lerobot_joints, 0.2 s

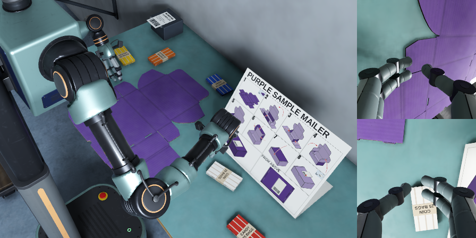R joints -10 47 108 60 -88 4, 377 -364 83, 1 26 -97, 99 14 4, 15, tips 0 -17 145, 12 15 147, -12 15 147. L joints -7 17 104 51 -93 97, 379 184 41, 0 -56 -83, 0 -83 56, 14, tips 0 16 145, 12 -15 146, -12 -15 146. Torso joints 851. Base. Camera -157 -872 1150, 40 50 -77, 77 -63 0
{"right_j1.pos": -10.1, "right_j2.pos": 46.9, "right_j3.pos": 107.5, "right_j4.pos": 60.4, "right_j5.pos": -88.4, "right_j6.pos": 4.3, "right_grip.pos": 12, "right_thumb_x.pos": 0.0, "right_thumb_y.pos": -16.6, "right_thumb_z.pos": 145.5, "right_index_x.pos": 11.5, "right_index_y.pos": 15.1, "right_index_z.pos": 146.6, "right_middle_x.pos": -11.5, "right_middle_y.pos": 15.1, "right_middle_z.pos": 146.6, "left_j1.pos": -7.3, "left_j2.pos": 16.6, "left_j3.pos": 103.6, "left_j4.pos": 50.6, "left_j5.pos": -92.6, "left_j6.pos": 96.5, "left_grip.pos": 11, "left_thumb_x.pos": 0.0, "left_thumb_y.pos": 16.4, "left_thumb_z.pos": 145.3, "left_index_x.pos": 11.5, "left_index_y.pos": -14.6, "left_index_z.pos": 146.3, "left_middle_x.pos": -11.5, "left_middle_y.pos": -14.6, "left_middle_z.pos": 146.3, "t1.pos": 851.3, "forward.pos": 0.0, "left.pos": 0.0, "turn_left.pos": 0.0}

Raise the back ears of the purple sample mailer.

{"right_j1.pos": -9.4, "right_j2.pos": 42.8, "right_j3.pos": 106.8, "right_j4.pos": 59.4, "right_j5.pos": -89.2, "right_j6.pos": 17.8, "right_grip.pos": 12, "right_thumb_x.pos": 0.0, "right_thumb_y.pos": -16.6, "right_thumb_z.pos": 145.5, "right_index_x.pos": 11.5, "right_index_y.pos": 15.5, "right_index_z.pos": 147.0, "right_middle_x.pos": -11.5, "right_middle_y.pos": 15.5, "right_middle_z.pos": 147.0, "left_j1.pos": -7.2, "left_j2.pos": 16.6, "left_j3.pos": 103.6, "left_j4.pos": 50.6, "left_j5.pos": -92.6, "left_j6.pos": 96.5, "left_grip.pos": 11, "left_thumb_x.pos": 0.0, "left_thumb_y.pos": 16.6, "left_thumb_z.pos": 145.7, "left_index_x.pos": 11.5, "left_index_y.pos": -14.9, "left_index_z.pos": 146.4, "left_middle_x.pos": -11.5, "left_middle_y.pos": -14.9, "left_middle_z.pos": 146.4, "t1.pos": 851.3, "forward.pos": 0.0, "left.pos": 0.0, "turn_left.pos": 0.0}
